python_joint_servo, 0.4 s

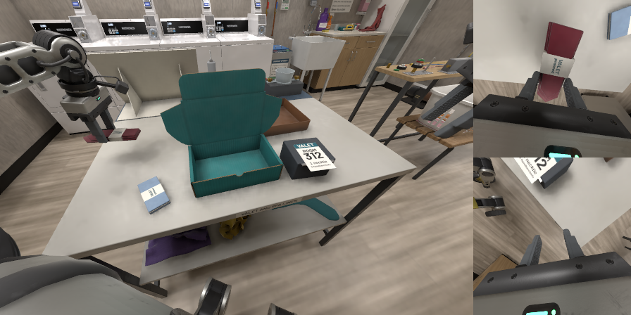R joints 106 50 -83 82 -79 99 -61, 511 -270 226, 13 16 -98, 98 9 15, 44. L joints 127 85 -119 94 -93 101 -58, 366 521 122, -4 11 -99, -90 -43 -1, 48. Torso joints 317. Base. Camera 118 26 394, 69 23 -69, 32 -95 0
right.servo_j([1.841, 0.873, -1.446, 1.428, -1.376, 1.721, -1.068])
right.gripper.move(0.044)
left.servo_j([2.225, 1.491, -2.081, 1.636, -1.616, 1.760, -1.006])
left.gripper.move(0.048)
torso.move(0.317)
base.move(0.000, 0.000, 0.000)

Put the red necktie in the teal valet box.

left.servo_j([2.236, 1.659, -1.997, 2.067, -1.570, 1.888, -0.676])
left.gripper.move(0.041)
